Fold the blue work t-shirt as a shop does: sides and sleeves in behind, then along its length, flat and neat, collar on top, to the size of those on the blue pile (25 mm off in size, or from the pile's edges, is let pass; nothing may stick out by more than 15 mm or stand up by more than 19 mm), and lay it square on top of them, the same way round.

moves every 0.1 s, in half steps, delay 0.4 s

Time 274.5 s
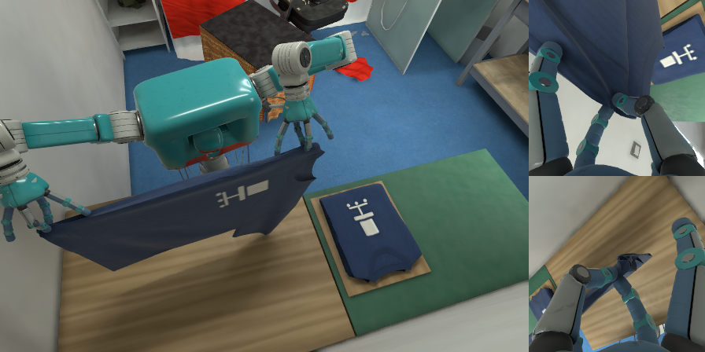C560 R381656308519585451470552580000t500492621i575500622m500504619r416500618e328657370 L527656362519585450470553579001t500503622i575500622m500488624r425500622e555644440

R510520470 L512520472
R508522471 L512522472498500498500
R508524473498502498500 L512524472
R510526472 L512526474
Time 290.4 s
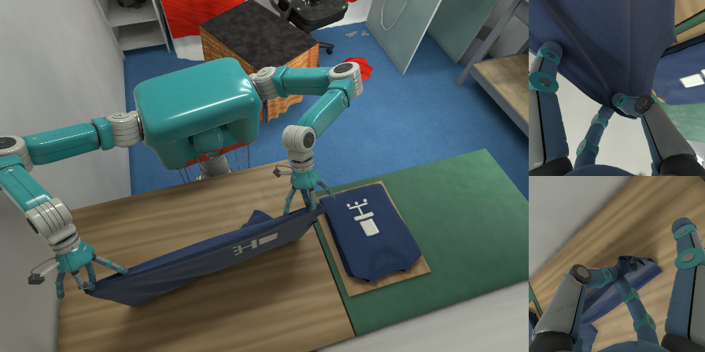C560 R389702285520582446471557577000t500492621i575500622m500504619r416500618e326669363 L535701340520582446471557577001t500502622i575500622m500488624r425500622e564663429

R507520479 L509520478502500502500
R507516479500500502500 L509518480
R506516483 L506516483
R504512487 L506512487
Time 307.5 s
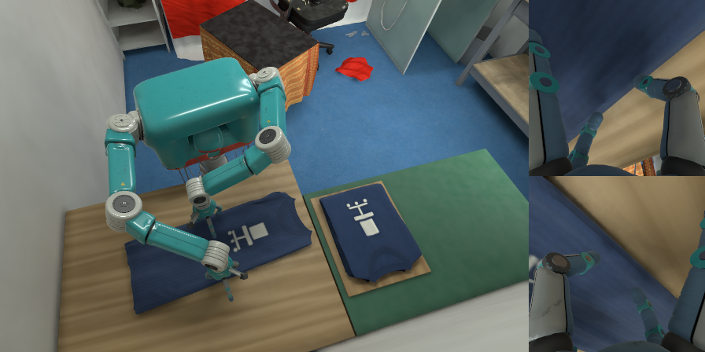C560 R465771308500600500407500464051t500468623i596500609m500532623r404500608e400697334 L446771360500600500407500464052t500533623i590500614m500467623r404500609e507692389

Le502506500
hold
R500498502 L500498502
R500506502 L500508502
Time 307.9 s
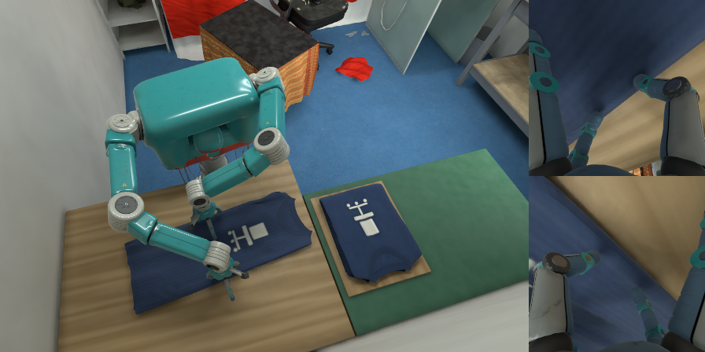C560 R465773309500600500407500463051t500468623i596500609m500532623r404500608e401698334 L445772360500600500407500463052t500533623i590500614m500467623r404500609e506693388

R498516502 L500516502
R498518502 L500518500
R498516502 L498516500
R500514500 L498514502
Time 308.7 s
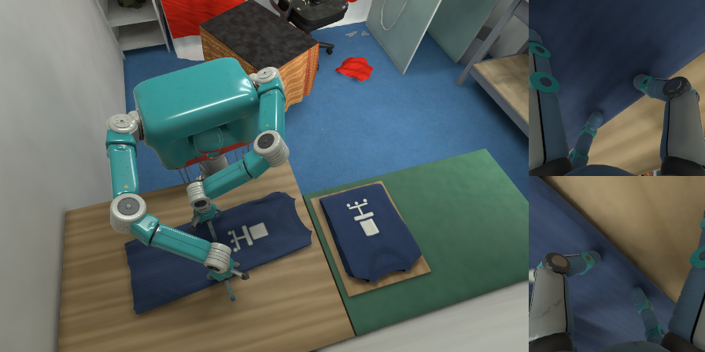C560 R465777309500600500407500463051t500468623i596500609m500532623r404500608e401701335 L445777360500600500407500463052t500533623i590500614m500467623r404500609e506696388

L500504502
Rt500499501
hold
hold
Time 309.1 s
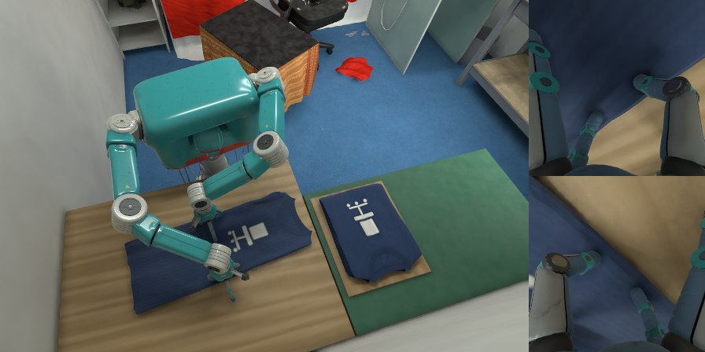C560 R465779309500600500407500463051t500468623i596500609m500533623r404500608e402702335 L445778360500600499407500463052t500533623i590500614m500467623r404500609e506697388

Lt500499500
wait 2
Rt500504501m500495500 Lt500495500i506500495m500505500
Rt500504500
Rt500505500m500495500 Lt500495500
Rt500506500m500495500 Lt500495500m500504500
Rm500495500 Lt500495500m500504500
Rt500505500m500495500 Lt500495500m500504500
Rt500506500m500494500 Lt500495500m500504500
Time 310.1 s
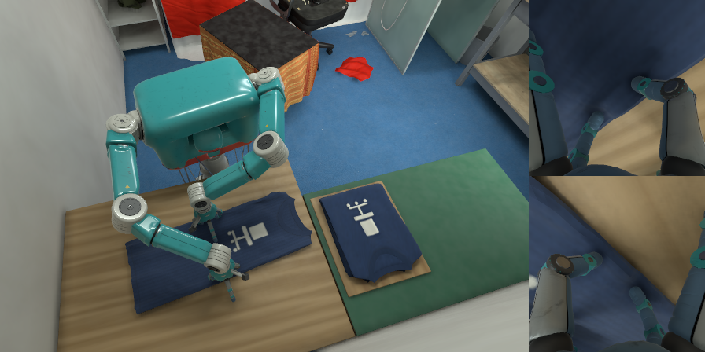C560 R466779309500600500407500463046t500470623i596500609m500530623r404500608e402702335 L445778360500600499407500463046t500529623i594500610m500470623r404500609e506697388

Lt500495500m500504500
Rt500505500m500494500 Lt500495500m500504500
Rt500505500m500494500 Lt500495500m500504500
Rt500505500m500494500 Lt500495500m500504500
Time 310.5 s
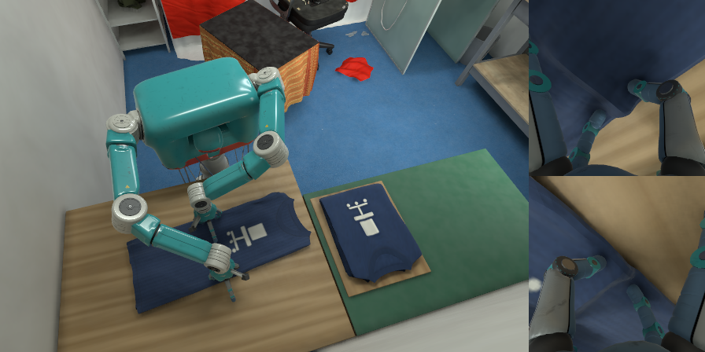C560 R466779309500600500407500463036t500476623i596500609m500526623r404500608e402702335 L445778360500600499407500463038t500525623i596500609m500473623r404500609e506697388

Rt500505500m500494500 Lt500495500m500504500
R498504502t500505500m500494500 Lt500495500m500504500
Rt500506499m500493499 Lt500495500m500504500
Rt500506500m500493499 Lt500495500m500504500
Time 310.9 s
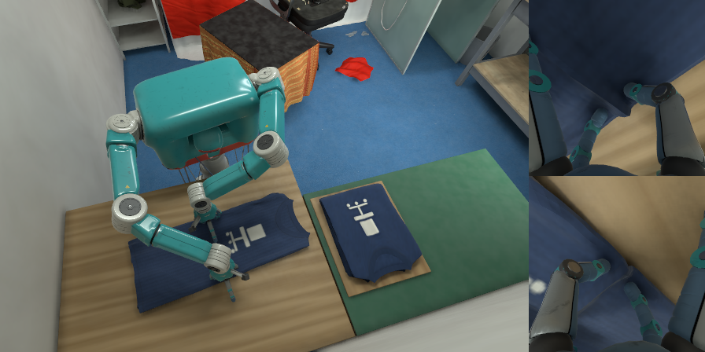C560 R466779309500600500407500463026t500481623i596500609m500521624r404500608e402702335 L445778360500600499407500463029t500519623i596500609m500476623r404500609e506697388

Rt500506500m500498499 Lt500495500m500504500
Rt500506500 Lt500495500m500504500
Rt500506496m500489495 Lt500495500m500504500
Rt500518488i498500502m500471483r503500503 Lt500495500m500505500
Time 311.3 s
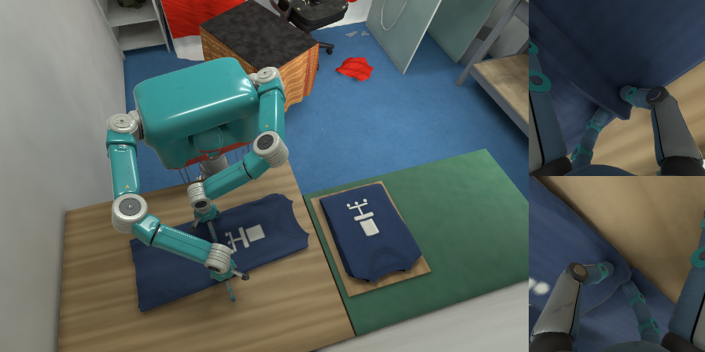C560 R465778309500600500407500463017t500486623i596500609m500517624r404500608e402701335 L445778360500600499407500463021t500514623i596500609m500479623r404500609e506697388

Rt500526478i496500503m500460467r505500504 Lt500495500m500505500
Rt500527476i495500504m500461462r505500504 L500504502t500501500m500505500
R498504500i495500504m500463463r505500504 L500504502t500493496m500510496
Ri495500504r505500504 L500504502t500480487i498500502m500527483r503500503
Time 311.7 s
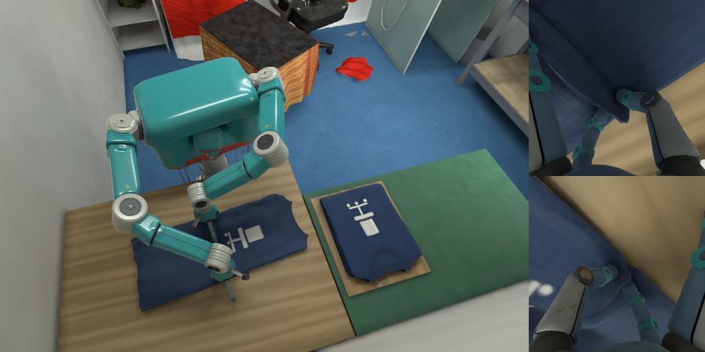C560 R466779309500600500407500463008t500492622i596500609m500513623r404500608e402702335 L445778360500600499407500463013t500508623i596500609m500482623r404500609e506697388

Ri495500504r505500504 Lt500471476i495500504m500538467r505500504
R498504500t500526477i494500504m500463464r506500504 Lt500470473i493500506m500538463r505500504
Ri494500504r506500504 Lm500538464r505500504
Ri494500503r506500504 L500502502i495500504m500538465r505500504
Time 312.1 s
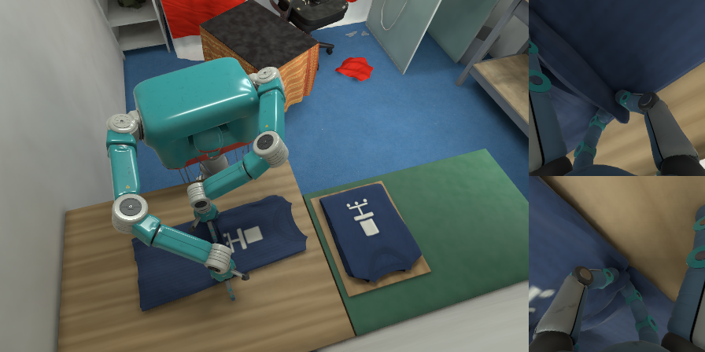C560 R465779309500600500407500463003t500494621i591500613m500510621r409500613e402702335 L445778360500600499407500463007t500506623i596500609m500486623r404500609e506697388

Ri494500503r506500503 L500504502t500472474i495500504r506500504
Ri494500503r505500503 Lr506500504
R498506500i495500503r504500502 Lt500472475i497500502r506500504
Ri496500502r505500502 Lr506500503
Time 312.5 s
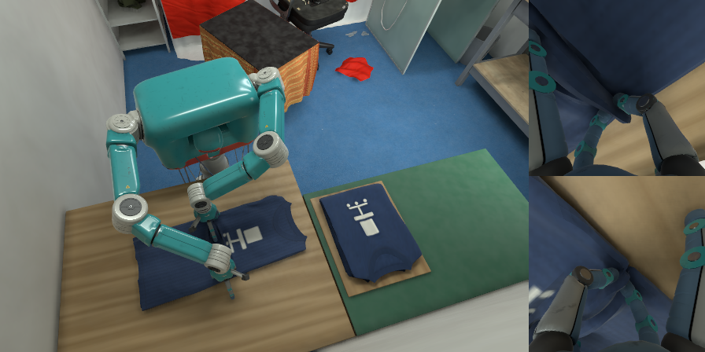C560 R465779309500600500407500463003t500494621i584500617m500510621r415500617e402702335 L445778360500600499407500463003t500503622i590500614m500487621r410500613e506697388

Rr504500502 Li498500501r506500503
R498504500i498500501r504500502 Li498500502
Rr505500502 L500504502i497500502r505500502
Rr504500502
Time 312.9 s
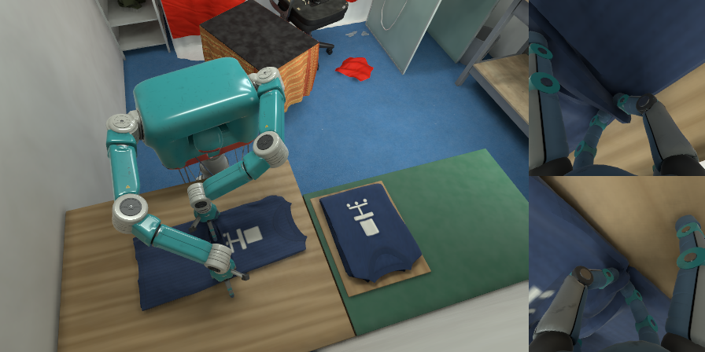C560 R465779309500600500407500463003t500494621i578500621m500510621r419500619e402702335 L445779360500600499407500463003t500503622i586500617m500487621r416500618e506697388

Rr504500502 Li499500500
hold
hold
hold
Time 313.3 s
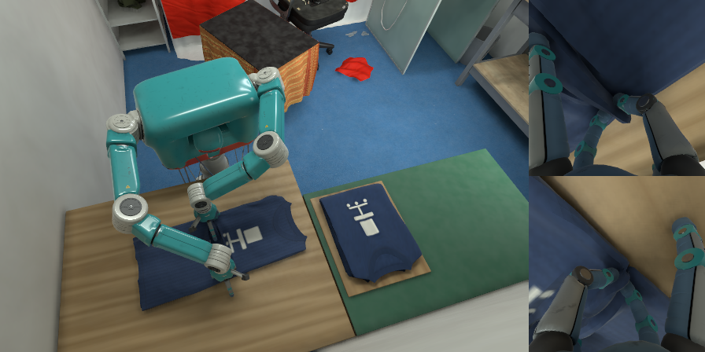C560 R465779309500600500407500463003t500494621i576500622m500510621r422500620e402702335 L445779360500600499407500463003t500503622i584500618m500487621r423500621e506697388

hold
R498506500
hold
R498504500
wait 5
L500502502
hold
R498506500 L500504502
hold
hold
R498504500
hold
hold
R498502500 L500504502502500500500
R498500500
R500498500 L502500502
R500494502 L505496503
R502488502 L505490503
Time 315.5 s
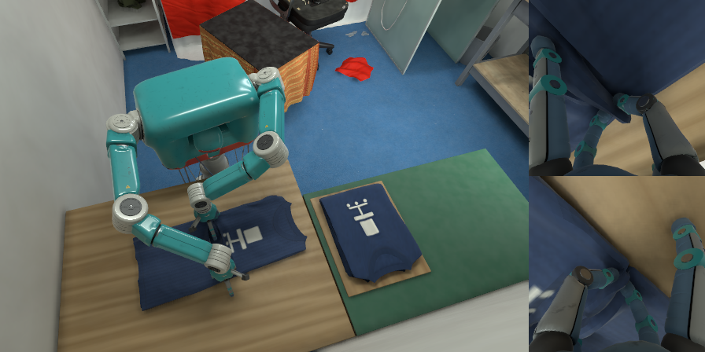C560 R465779309500600500407500463003t500494621i575500622m500510621r422500621e402702335 L445779360500600499407500463003t500503622i582500619m500487621r424500621e506697388

R504484501 L505484503
R505480503 L505480503
R507476503 L505478503
R507474503 L507476505
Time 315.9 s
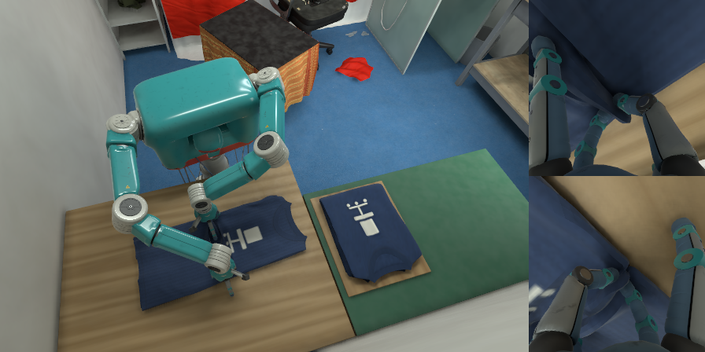C560 R466778309499600500407500463003t500494621i575500622m500510621r423500621e402702335 L446778360500600500407500463003t500503622i582500620m500487621r424500621e506697388

R509472503 L509472505
R509468505 L509468503
R509466505 L509466505
R511464504 L509466505
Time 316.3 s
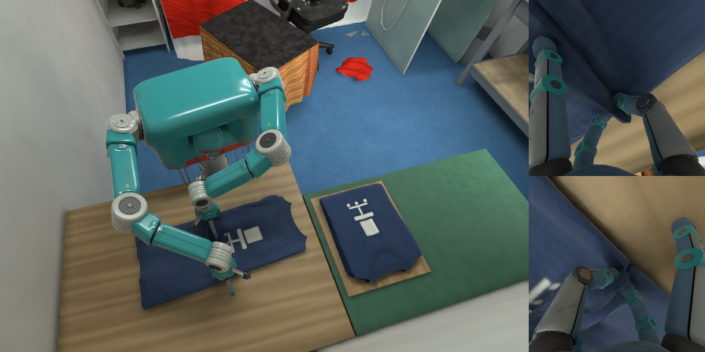C560 R467774309500600500407500463002t500494621i575500622m500510621r424500622e402700335 L447774360500600500407500463003t500503622i581500620m500487621r424500621e508695388

R511464504 L509464505
R511464504 L511464504
R510462502 L511464504
R511462504500502498500 L511462504
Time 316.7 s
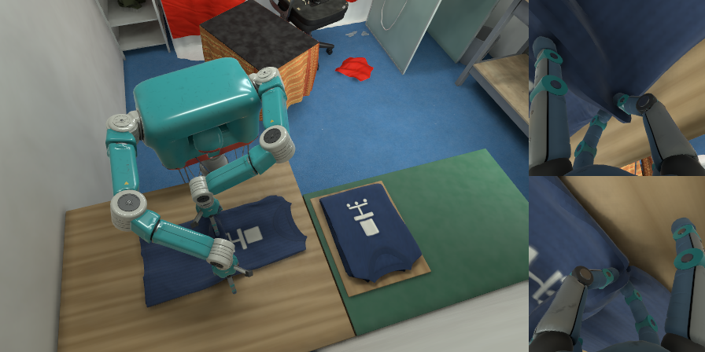C560 R469768310500600500407500463002t500494621i575500622m500510621r424500622e403696335 L449768361500600500407500463003t500503622i581500620m500487621r424500621e511690389

R511462504 L511464506
R511464504 L511464506
R511464504 L511464504
R511462504 L511462504
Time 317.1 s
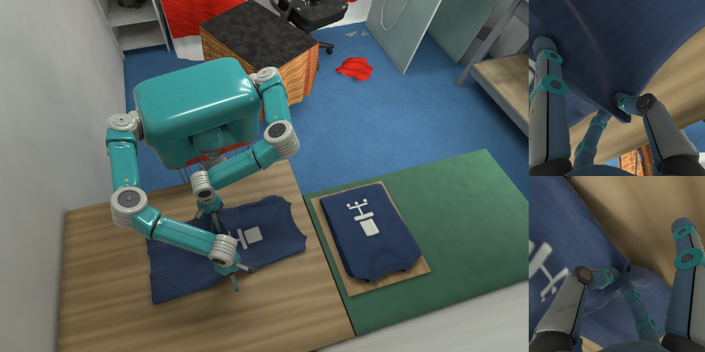C560 R471760310500600500407500463002t500494621i575500622m500510621r424500622e405693336 L451760362500600500407500463003t500503622i581500620m500487621r424500621e514686390

R511462504 L511464506
R511462504 L513464504
R513462504 L511464504502502500500
R511464504 L511464506
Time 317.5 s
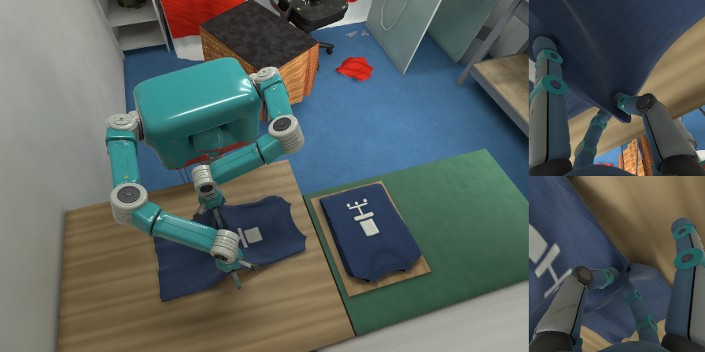C560 R474753311500600500407500464002t500494621i575500622m500510621r424500622e406689337 L454753362500600500407500463003t500503622i581500620m500487621r424500621e517681391

R511464506 L513464506
R513462506498502500500 L513462506
R513462506 L513464506
R511462506500502500500 L513464506500502498500
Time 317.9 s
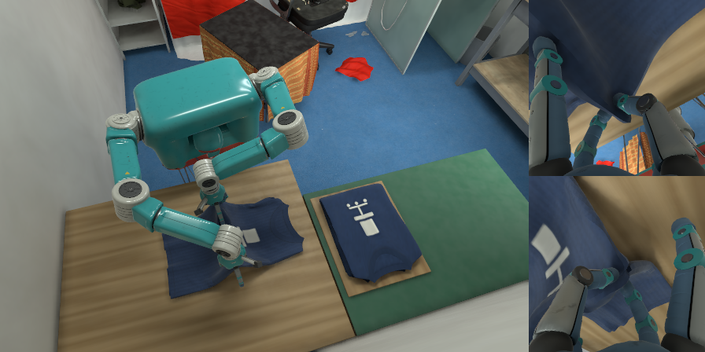C560 R476745312500600500407500464002t500494621i575500622m500510621r424500622e409686338 L457745363500600501407500464003t500503622i581500620m500487621r424500621e520677393

R511464504 L513464508
R511464504500502500500 L515464508500502500500
R511464504 L515464506
R511464506500504500500 L515464506500502500500
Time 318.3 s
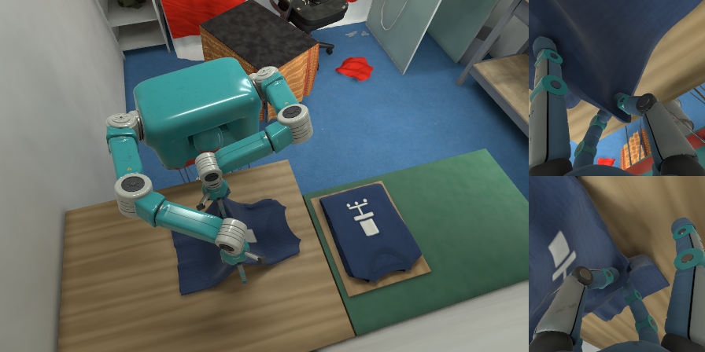C560 R479738313500600500406500465002t500494621i575500622m500510621r424500622e412682340 L460738364500600501407500464003t500503622i581500620m500487621r424500621e524673395

R511462506 L515464508500504500500
R511462504500504498500 L515464508500504500500
R511464504 L515464508500504500500
R509464505498504500500 L515464506500504500500
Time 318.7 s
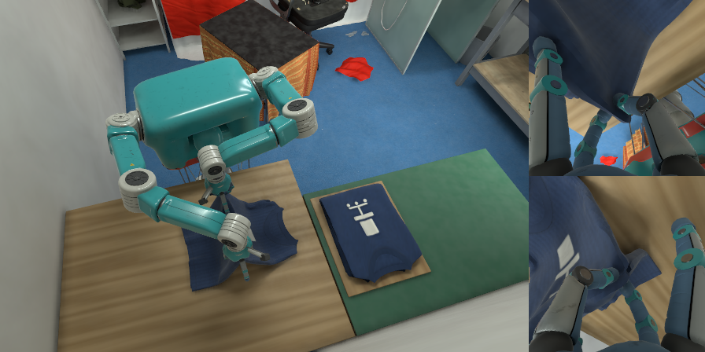C560 R482731313500600500406500466002t500494621i575500622m500510621r424500622e415680343 L463730365500600501406500466003t500503622i581500620m500487621r424500621e527669397

R509462505 L517464508500504500500
R509462505500504500500 L515464508500504500500
R507462505500506500500 L515462506500504500500
R507464505 L515462506500504498500
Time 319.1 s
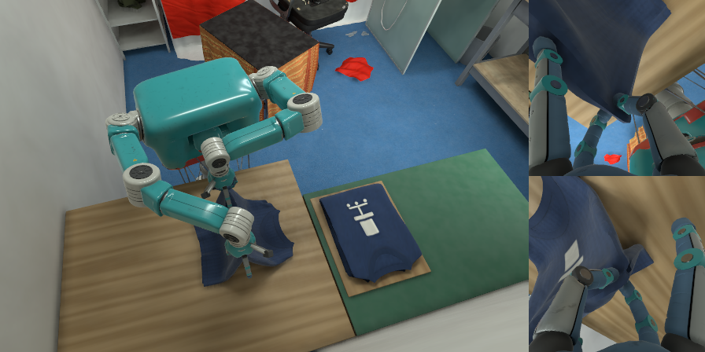C560 R484723314500600500405500469002t500494621i575500622m500510621r424500622e419677346 L467723367500600500405500469002t500503622i581500620m500487621r424500621e530666400

R507462505500504500500 L515464506500506498500
R507462505500506500500 L515464506500506500500e508482515
R505460503500506498500 L515462506500506500500
R503460504500508498500 L517462508500508498500
